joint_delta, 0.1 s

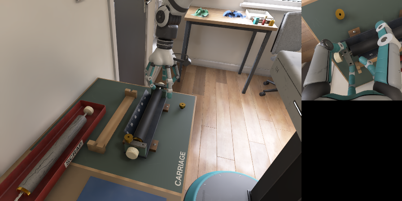R joints 19 36 113 18 36 -52, 519 -109 81, 0 19 -98, 95 29 6, 55, tips 0 -37 146, 89 -29 145, 17 24 144, -23 33 147, -89 -29 146. Torso joints 727. Base. Camera 398 515 495, 19 -77 -61, -96 -27 4

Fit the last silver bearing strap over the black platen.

R498503500502496505485t500508497i500500500m500500500r505487496l500500500 B500500500
